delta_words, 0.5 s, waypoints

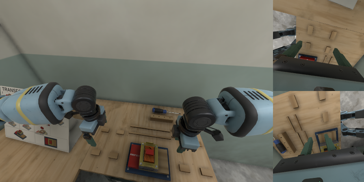R 181 434 187, 1 100 0, -16 0 -99, 40. L -175 433 244, 0 100 0, 15 0 99, 106. Head 0 38. Camera 564, 0 62 79, 100 0 0

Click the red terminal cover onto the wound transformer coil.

done
